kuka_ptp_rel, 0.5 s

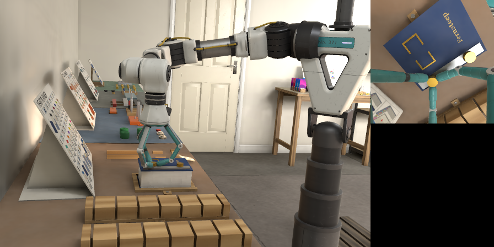R joints 70 63 -76 88 -100 84 134, 526 -358 851, 0 0 -100, 34 94 0, 18, tips 0 -15 167, 14 7 168, -12 8 167. Torso joints 369. Base. Camera 1400 330 1222, -82 -54 -19, -56 82 6

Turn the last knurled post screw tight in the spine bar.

PTP_REL {A1 0.04, A2 0.32, A3 -0.25, A4 0.46, A5 0.07, A6 -0.56, A7 -15.79}
GRIP(25.0)
SET_thumb({thumb_x 0.0, thumb_y -2.3, thumb_z 0.1})
SET_index({index_x 3.4, index_y 1.9, index_z 0.2})
SET_middle({middle_x -2.9, middle_y 1.9, middle_z 0.3})
